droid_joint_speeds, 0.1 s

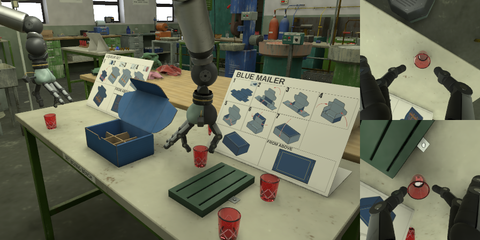R joints 93 34 -127 78 -56 12 2, 583 -280 841, -2 3 -100, -69 72 4, 53, tips 0 -37 145, 23 102 129, 0 34 147, -23 98 133. L joints 99 81 -122 120 -66 -5 61, 374 391 889, 1 -10 -100, -41 91 -9, 60, tips 0 40 145, 23 -103 129, 0 -38 146, -23 -103 129. Torso joints 788. Base. Camera -22 -822 1220, 65 68 -33, 72 -69 -1

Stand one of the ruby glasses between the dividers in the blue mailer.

[0.00, 0.00, 0.00, 0.00, 0.00, 0.00, 0.00, 0.65, 0.000, 0.011, 0.000, 0.000, 0.000, 0.000, 0.000, -0.011, 0.000, 0.000, 0.000, 0.000, 0.00, 0.00, 0.00, 0.00, 0.00, 0.00, 0.00, 0.52, 0.000, 0.000, 0.000, 0.000, 0.000, 0.000, 0.000, 0.000, 0.000, 0.000, 0.000, 0.000, 0.000, 0.000, 0.000, 0.00]
